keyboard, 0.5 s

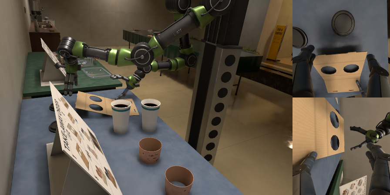R -158 437 1128, -79 16 -60, -13 -99 -9, 125, tips 0 -71 145, 12 71 147, -12 71 147. L -367 401 1003, -7 100 -1, -5 1 100, 126, tips 0 75 145, 12 -74 147, -12 -74 147. Base. Camera 520, 3 39 92, 100 -6 0

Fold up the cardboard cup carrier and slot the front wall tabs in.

L> a4 s1 l2
